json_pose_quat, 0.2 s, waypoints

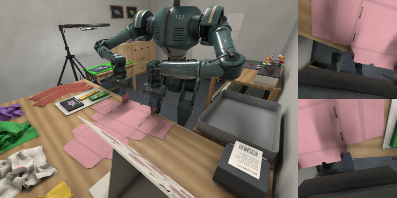R 368 -165 53, 0 0 -100, 2 -100 0, 0. L 365 56 51, 0 0 -100, 1 -100 0, 0. Base. Camera 886 371 450, -72 -48 -51, -55 84 -2
{"right": {"position": [0.368, -0.165, 0.053], "rotation": [0.002, 1.000, 0.009, 0.002], "gripper": 0.000}, "left": {"position": [0.365, 0.056, 0.051], "rotation": [0.002, -1.000, -0.007, 0.001], "gripper": 0.000}, "base": [0.000, 0.000, 0.000]}

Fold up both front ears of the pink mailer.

{"right": {"position": [0.365, -0.142, 0.043], "rotation": [0.002, 1.000, 0.009, 0.001]}, "left": {"position": [0.367, 0.034, 0.041], "rotation": [-0.006, -1.000, -0.014, 0.002]}}
